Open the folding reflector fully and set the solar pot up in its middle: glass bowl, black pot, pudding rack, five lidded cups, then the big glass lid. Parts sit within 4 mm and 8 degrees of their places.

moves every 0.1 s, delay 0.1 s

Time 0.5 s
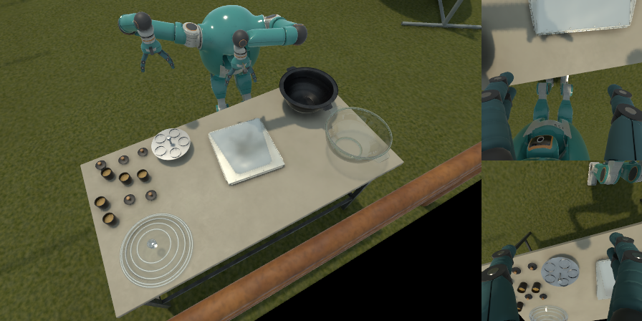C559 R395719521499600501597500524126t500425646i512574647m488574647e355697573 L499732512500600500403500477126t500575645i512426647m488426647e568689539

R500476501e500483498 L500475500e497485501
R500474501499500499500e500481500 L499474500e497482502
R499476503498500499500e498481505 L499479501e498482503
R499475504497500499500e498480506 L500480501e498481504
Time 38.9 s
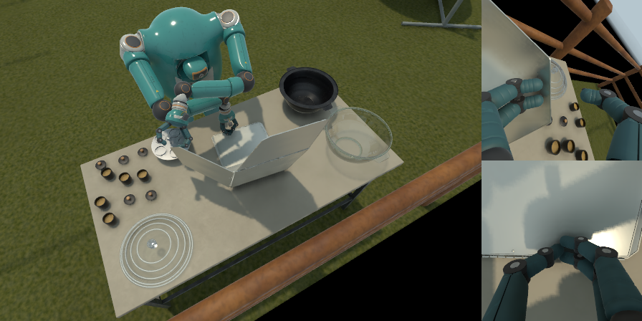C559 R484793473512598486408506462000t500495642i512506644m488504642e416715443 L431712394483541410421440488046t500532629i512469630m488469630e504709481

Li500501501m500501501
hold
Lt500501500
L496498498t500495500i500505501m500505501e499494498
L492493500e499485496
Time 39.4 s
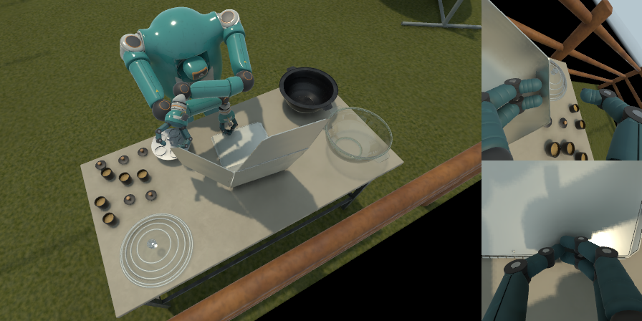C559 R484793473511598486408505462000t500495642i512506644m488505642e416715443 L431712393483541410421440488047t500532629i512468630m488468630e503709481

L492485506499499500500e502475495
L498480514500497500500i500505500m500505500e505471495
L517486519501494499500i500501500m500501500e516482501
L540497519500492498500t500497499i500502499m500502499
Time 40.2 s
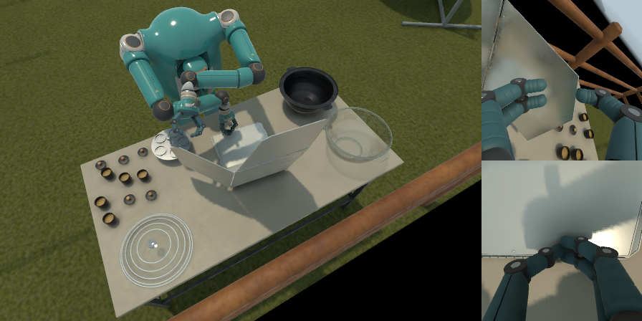C559 R484793473512598486408506462000t500495642i512506644m488504642e416715443 L450707404500540409422443475035t500526629i512474630m488474630e518700484

L556516489501486496500t500501501i500499501m500500501e520486509
L554518484501486496500e515486507
L553517482500486496500e510484504
L553519481500486496500e507485502
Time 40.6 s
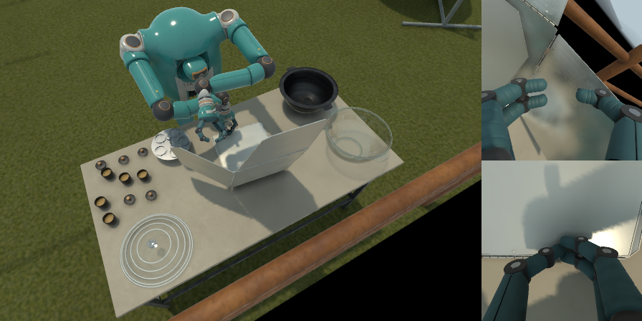C559 R484793473512598486408506462000t500495642i512506644m488504642e416715443 L474714400521540411426447459035t500527629i512474631m488474631e528694488

L551517482500486497500e503486501
L547516484501487497500e499487499
L537512487501490497500e497488498
L524508491500494498500e497490498
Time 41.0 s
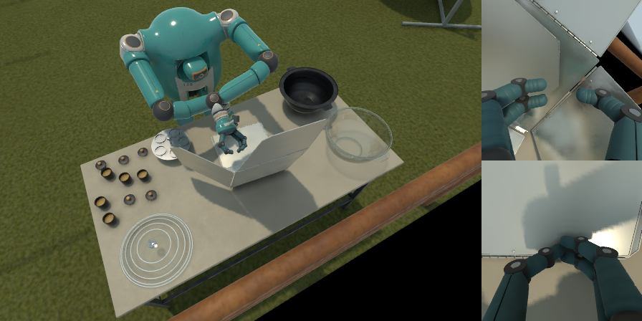C559 R484793473512598486408506462000t500495642i512506644m488504641e416715443 L497721392541539418433451444036t500527629i512474631m488474631e529688488

L513505495500497499500e498492499
hold
L501501500
hold
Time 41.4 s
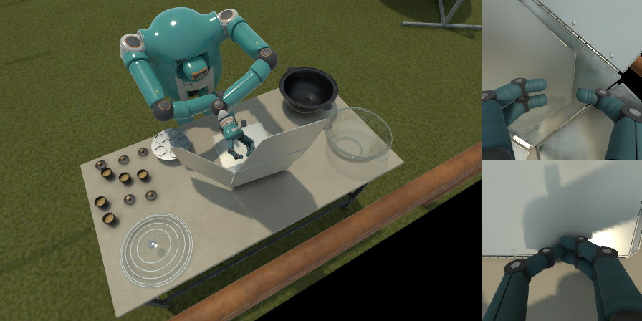C559 R484793473512598486408506462000t500495642i512506644m488504642e416715443 L504724389547538420436453440036t500527629i512474631m488474631e528685488

hold
L501502495
L503504488
L504508481500499500500
L506510475e482501490
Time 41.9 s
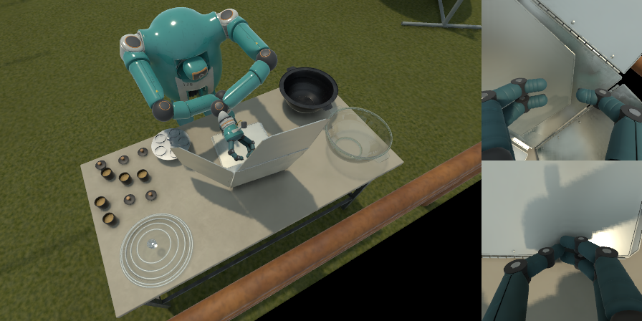C559 R484793473512598486408506462000t500495642i512506644m488504641e416715443 L505724387547538420436453440036t500527629i512474631m488474631e527686487

L507509476e482497491
L506505482
L506506490
L507507495
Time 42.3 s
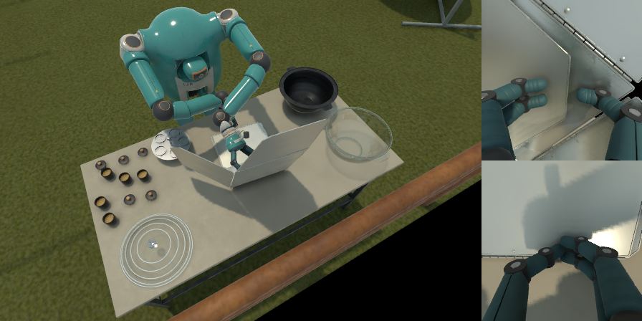C559 R484793473512598486408506462000t500495642i512506644m488504642e416715443 L507727377547538420436452439035t500526628i512474631m488474631e520686483

L509509497
L512511499t500501502
L512511500
L511508500
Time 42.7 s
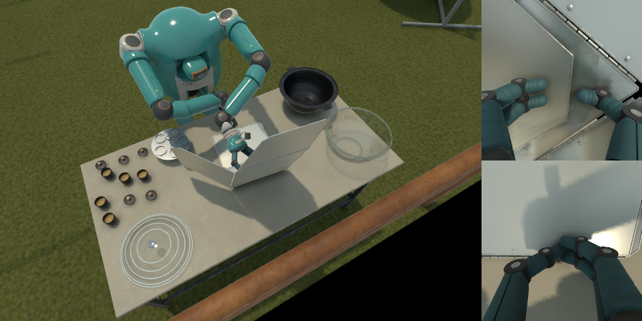C559 R484793473512598486408506462000t500495642i512506644m488504642e416715444 L508729378546537419435452441036t500527628i512474631m488474631e522687484

L509506500502497500500t500501503
L507503502503497500500
L505501505504497501500
L502499508506496501500
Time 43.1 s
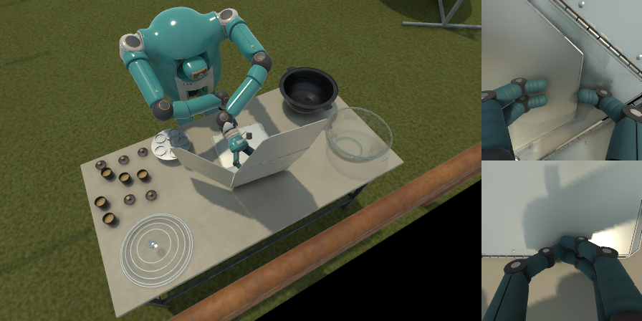C559 R484793473512598486408506462000t500495642i512506644m488505642e416715443 L509730379547538420436452440037t500528629i512474631m488474631e523687485

L500496513507495501500t500498501
L498494518509495501500
L497494520510496501500t500495499
L498494520510496501500t500494498
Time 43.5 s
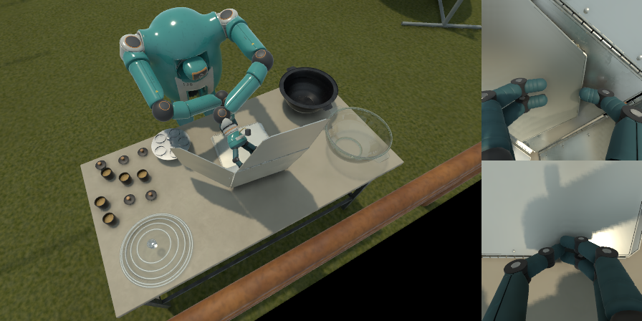C559 R484793473512598486408506462000t500495642i512506644m488505642e416715443 L508728384550546427440458432040t500531632i512474631m488474631e523684485

L500496515507496501500t500493497
L502500507t500493497
Lt500497498
Lt500501500
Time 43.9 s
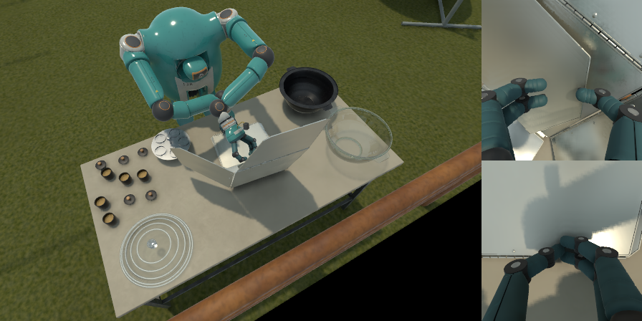C559 R484793473511598486408505462000t500495642i512506644m488505642e416715443 L508727391553554434444464426035t500526630i512474631m488474631e524681485

Lt500502500
L500500500t500502500
L499499499501499500500t500506500i500496500m500495500
L496496496501497499500i500495500
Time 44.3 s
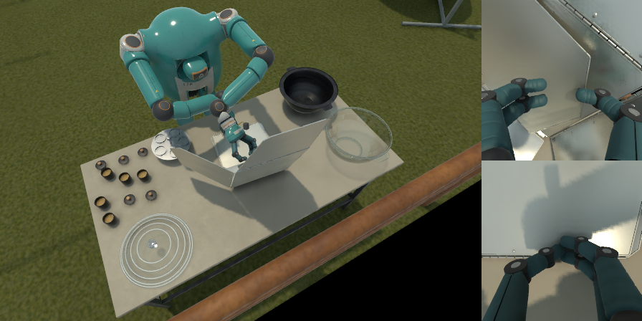C559 R484793473511598486408505462000t500496642i512506644m488505642e416715443 L508727391553554434444464425036t500527630i512474631m488474631e523680485

L494494492501495499500
L496497490500496499500
L501502489
L505505489
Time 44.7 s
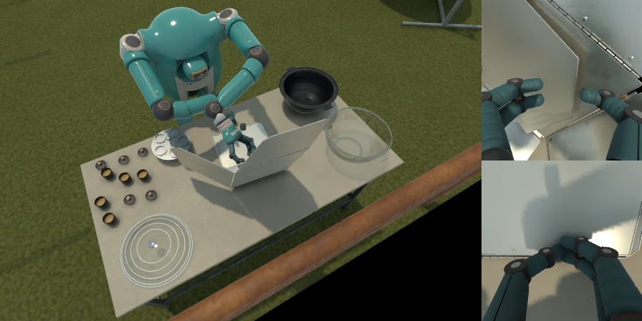C559 R484793473512598486408505462000t500495642i512506644m488505642e416715443 L505725388557554438447466422045t500532630i512469631m488470631e518680483

L507507491
L512511499500501500500
L515512509500502501500
L511505521501504502500
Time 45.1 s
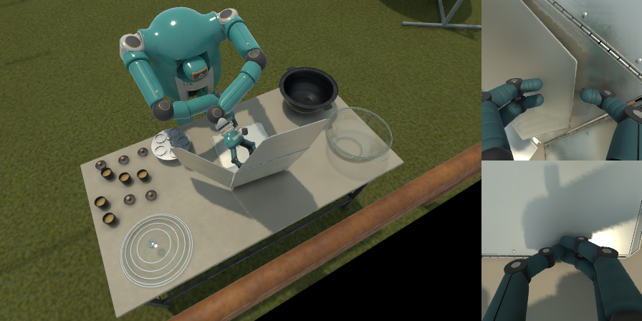C559 R484793473512598486408506462000t500495642i512506644m488505642e416715443 L508727385557553437447466423046t500532630i512469631m488469631e517682482

L504497531503507502500
L501492538506508502500
L502490541509507502500e531479523
L505489544511507502500e529478525
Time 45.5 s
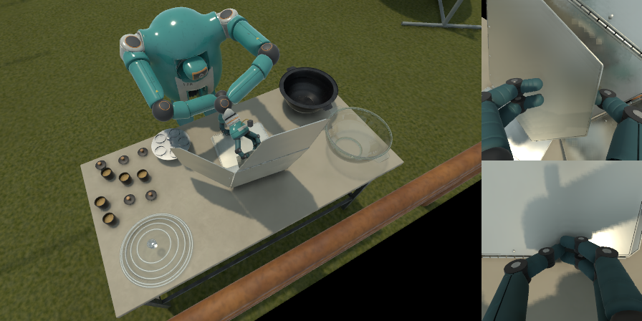C559 R484793473512598486408505462000t500495642i512506644m488505642e416715443 L511727397550557435441468426046t500532630i512469631m488469631e531679490

L508488546511507501500e530479530
L513486546511508500500t500499499
L517487545511508499500
L521489544511509498500
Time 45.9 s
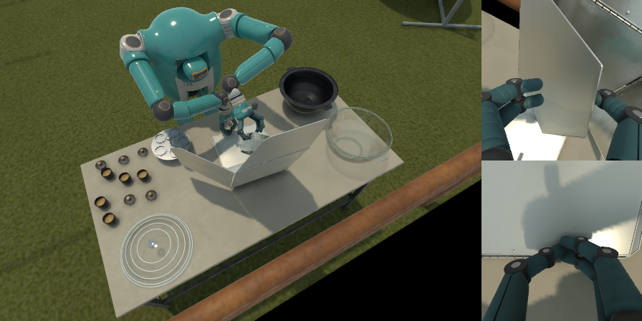C559 R484793473511598486408505462000t500495642i512506644m488505642e416715443 L514722417542568439433478429046t500532630i512469631m488469631e544669503

L525489541510509497500
L529489539510509496500
L532491537509509495500
L536492534508509494500
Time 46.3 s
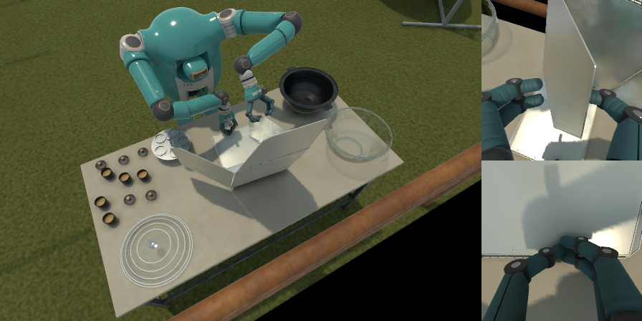C559 R484793473512598486408505462000t500495642i512506644m488505642e416715443 L525717436537574445423492437046t500532629i512469631m488469631e556663521

L540493530507509494500e513493548
L543494527507509493500e510493548
L545495524506510492500
L546498519505510491500
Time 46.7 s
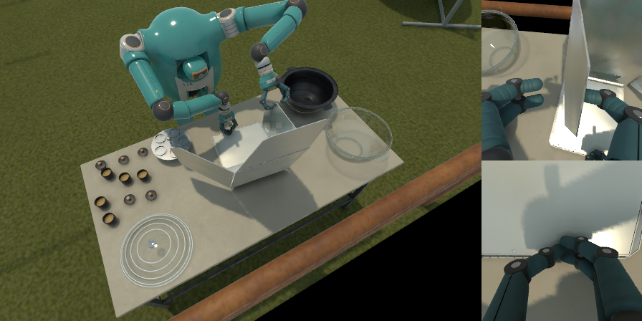C559 R484793473512598486408505462000t500495642i512506644m488505642e416715443 L542713450538576447414506449046t500532629i512469631m488469631e562660542

L548498515503510491500
L550500511502510491500
L551501507501510490500
L551502503500510490500
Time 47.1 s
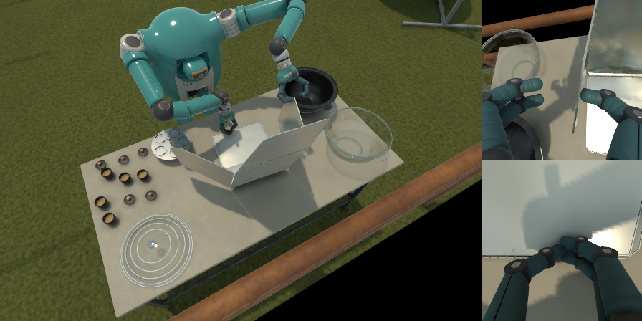C559 R484793473512598486408505462000t500495642i512506644m488505642e416715443 L563712457539574445409520463046t500532629i512469631m488469631e564662559

L549503499499509491500
L546504495498508491500
L542505492498508492500
L537505490497507493500
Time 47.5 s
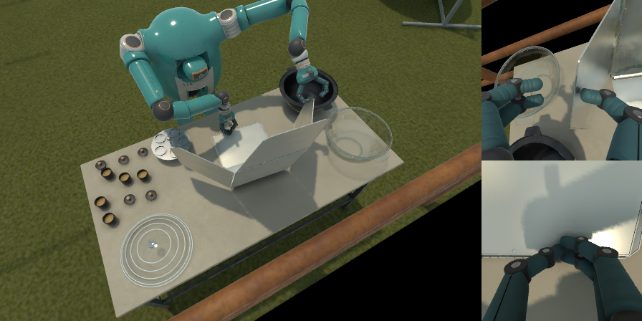C559 R484793473512598486408505462000t500495642i512506644m488505642e416715443 L584713456541567438409533475046t500532629i512469631m488469631e564664566

L531505490497506494500t500500501
L520504492498504496500
L512503495498502498500
L507502498499501499500
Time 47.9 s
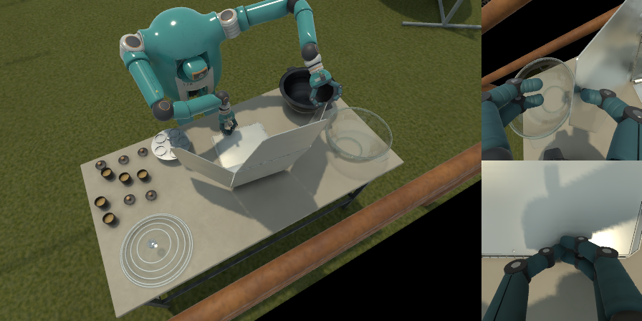C559 R484793473512598486408506462000t500495642i512506644m488504642e416715443 L597714452540561432410540483047t500533629i512469631m488469631e565666565

Lt500498501
Lt500497501
hold
R496508499 L505502500t500498502i500505500m500505500
R496502498t500497502i500502501m500506504 L507497504t500496500i500502499m500502499
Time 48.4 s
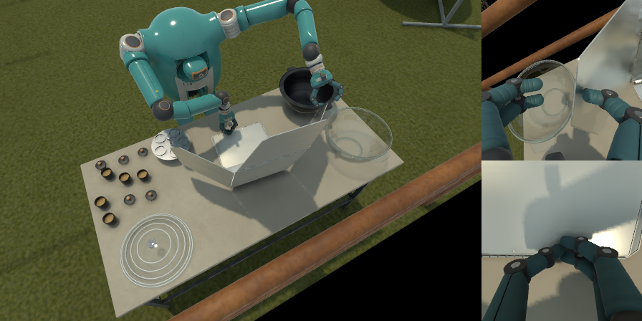C559 R484793473512598486408506462000t500495642i512506644m488504642e416715443 L597714452539560431410540483048t500534629i512469631m488469631e565666565

R495494494500501500500t500493503i500505502m500508505 L506490509501500499500t500495500i500503499m500503499
R496484483500501497500t500492503i500507502m500509504 L498481513504503500500t500494498
R499477473499501494500t500493502 L482477512508508501500t500495498i500502499m500502499
R501483462499500492500 L461485501513514501500t500495498i500504499m500504499
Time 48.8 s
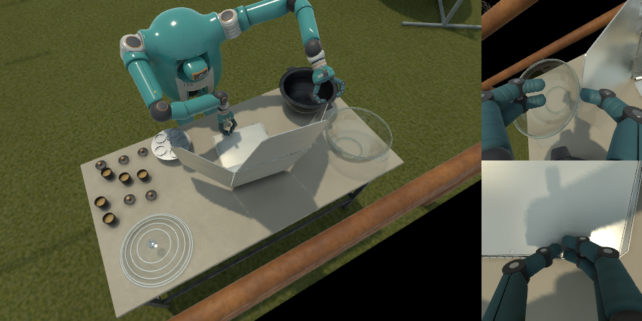C559 R483789470513598486407507463004t500489644i512510646m488511646e413713441 L599710455538562431410541486042t500531630i512472630m488472630e564665569

R504493452499498490500 L447498489518518502500e500492479
R505498448499497489500i500501500 L443510482520520502500t500499500i500501500m500500501e501492468
R506499448499497489500 L446519482519520502500t500496500i500503500m500503500
R506499450499497489500e475497493 L453533485519519502500t500500501i500500501m500500501
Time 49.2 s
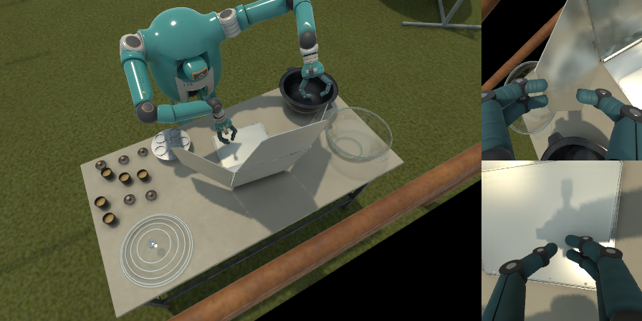C559 R484784448529594485411521460011t500485645i512513647m488514646e397709434 L575709452519580443410538524035t500527628i512475629m488475630e564661558

R506497449498497489500e478496495 L460542486518519502500i500499501m500499501
R506498449498498489500e481500497 L465549487517518502500t500502501
R506500450499498489500e485503498 L468552488516517502500
R506499449499497489500 L469552488516516502500m500499500
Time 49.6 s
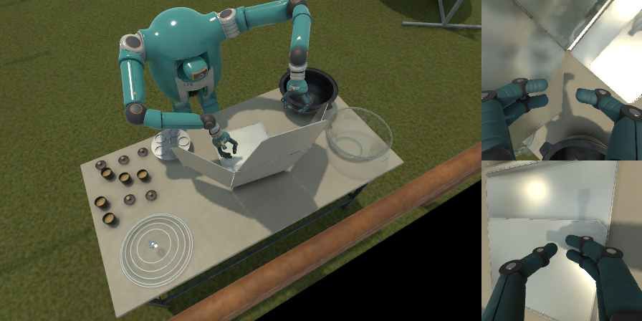C559 R487783428543589484416533456011t500485645i512513647m488514646e391708432 L558725447505592460419527553035t500526629i512475630m488475631e563663545

R505501452498497489500 L469552488516516502500
R504511465498498492500 L469552488516517502500
R502521479499499496500 L469553488516517502500
R502521492 L469552488515516502500
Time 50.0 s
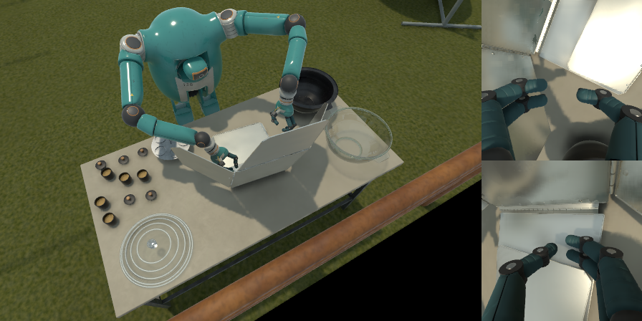C559 R489785408556582485424543452011t500485645i512513647m488514646e388711433 L544748443495599484436509576036t500527629i512474630m488474631e559672524

R500517498 L469552489515516501500
R500513500 L471548489514516501500e466532454
R500510501 L474543490513514501500
R499510501 L480531493509510501500
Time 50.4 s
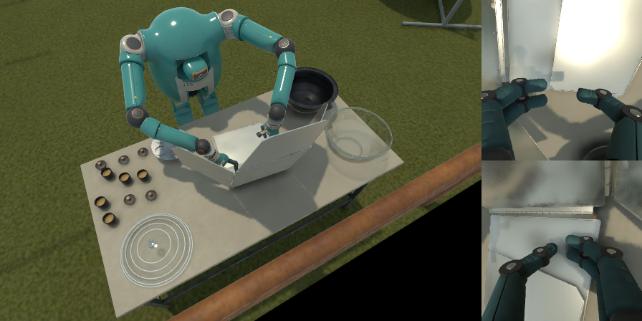C559 R490792406557581485425544452010t500485645i512513647m488512646e390715434 L531770438492599509457488589036t500527629i512474630m488474631e547686503

R500510502m500504502 L488520496505506500500
R500509503m500507504 L496508497502502500500
Rm500509505 L500503499
Rm500512506
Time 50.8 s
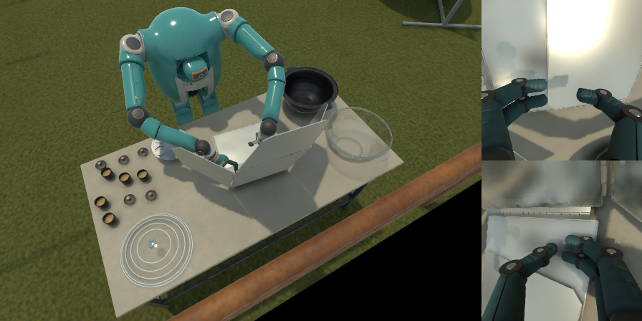C559 R489793405557581484424544452007t500485645i512513647m488506643e390716435 L525779437492598520466479592036t500527629i512474630m488474631e537695494

Rm500514506
Rm500516507
Rm500517507
Rm500519507 L501500498
Rm500520507
Rm500521507 L501500498
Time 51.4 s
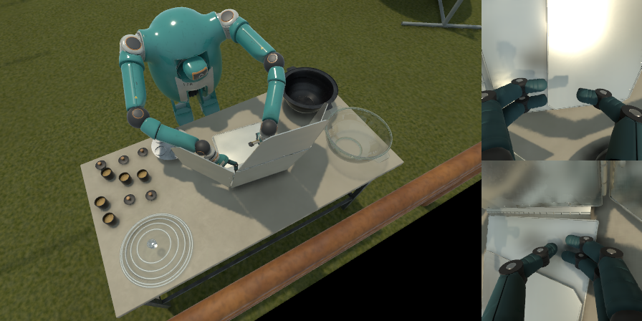C559 R489793406557580484425544452007t500485645i512513647m488507644e390716435 L525779437492598519466479592036t500527629i512474630m488474631e537695494

Rm500522507
R500509503500500500500m500524507
Rm500525508
R499511502m500525507 L500505499
